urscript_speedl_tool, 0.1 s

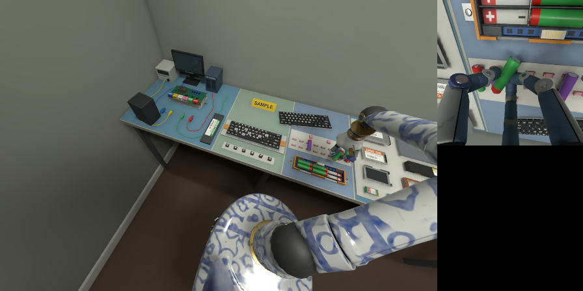R 552 635 352, 16 99 0, -63 10 77, 10, tips 0 -24 147, 6 5 146, -6 5 147. Camera 691, 0 85 53, 100 0 0

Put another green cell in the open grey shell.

speedl(in_tool([0.082, -0.100, -0.010, -0.62, -0.07, 1.86]), a=5)
rq_move(255)
set_thumb([0.000, 0.000, 0.000])
set_index([0.000, 0.000, 0.000])
set_middle([0.000, 0.000, 0.000])
